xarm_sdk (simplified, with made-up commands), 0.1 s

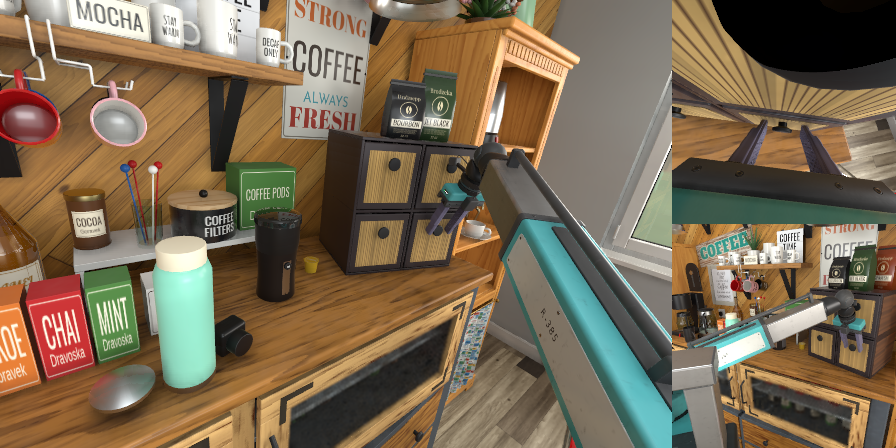R 103 -792 145, 21 -40 -89, -89 -46 0, 60. Camera 340 142 446, 8 -94 -33, -99 -12 10
arm.set_servo_cartesian([102.8, -791.5, 145.2, -179.9, -26.7, -63.0])
arm.set_gripper_position(400)

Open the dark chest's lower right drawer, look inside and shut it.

arm.set_servo_cartesian([99.5, -784.0, 169.0, -179.9, -27.5, -63.0])
